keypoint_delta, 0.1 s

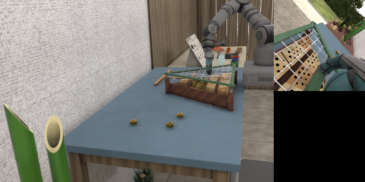R 355 352 1476, 1 100 0, -34 0 -94, 59, tips 12 4 105, 20 75 106, 6 75 105. Base. Camera 491, -2 28 96, 100 8 0

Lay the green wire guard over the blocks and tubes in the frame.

R501502500493501487503501515t501522498i499489500m499489499 B500500500
